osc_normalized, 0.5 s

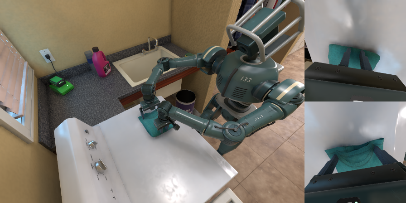R 525 -214 956, 1 4 -100, -100 1 -1, 110. L 522 -58 964, -1 -8 -100, 100 0 -1, 28. Base. Camera 761 340 1686, -29 -64 -71, -87 48 -8

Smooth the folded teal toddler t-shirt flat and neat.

[0.001, 0.000, 0.018, 0.000, 0.000, 0.000, -1.00, 0.002, 0.001, -0.079, 0.000, 0.000, 0.000, 0.50, 0.000, 0.000, 0.000]
